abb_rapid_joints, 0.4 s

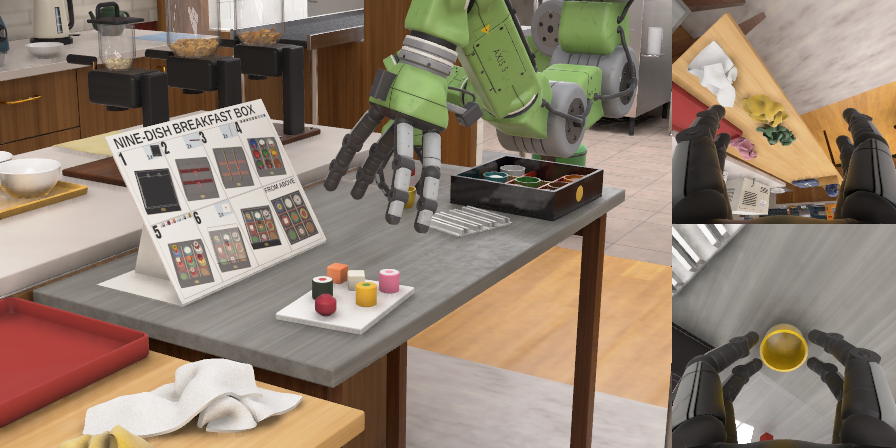R joints 33 33 0 62 140 118 85, 521 -479 41, 0 0 -100, 93 38 0, 54, tips 18 -35 147, 18 35 147, -18 36 147, -18 -35 147. L joints 74 -10 79 66 127 154 2, 254 632 322, 27 26 -93, -69 72 0, 126, tips 18 74 147, 18 -74 147, -18 -74 147, -18 74 147. Torso joints 792. Base. Camera -78 1765 642, 30 -91 -28, -95 -32 0
T_ROB_R: MoveAbsJ [32.7,33.4,0.0,62.4,140.0,118.3,85.1], vmax, fine, tool0;
T_ROB_R: g_MoveTo 54.2;
T_ROB_R: Set_thumb [18.0,-35.2,146.9];
T_ROB_R: Set_index [18.4,35.1,146.8];
T_ROB_R: Set_middle [-18.4,35.8,147.0];
T_ROB_R: Set_ring [-18.4,-35.1,147.0];
T_ROB_L: MoveAbsJ [74.3,-9.6,78.8,65.6,127.3,153.7,1.9], vmax, fine, tool0;
T_ROB_L: g_MoveTo 126.1;
T_ROB_L: Set_thumb [18.4,74.0,146.6];
T_ROB_L: Set_index [18.4,-74.1,146.5];
T_ROB_L: Set_middle [-18.4,-74.1,146.5];
T_ROB_L: Set_ring [-18.4,74.1,146.5];
Set_torso [792.2];
Set_base [0.0,0.0,0.0];

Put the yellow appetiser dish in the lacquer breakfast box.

T_ROB_R: MoveAbsJ [32.6,33.2,0.0,62.6,140.1,118.1,85.2], vmax, fine, tool0;
T_ROB_R: g_MoveTo 43.9;
T_ROB_R: Set_thumb [18.0,-29.2,146.9];
T_ROB_R: Set_index [18.4,30.0,146.8];
T_ROB_R: Set_middle [-18.4,30.7,147.0];
T_ROB_R: Set_ring [-18.4,-30.0,147.0];
Set_base [0.0,-0.1,0.0];
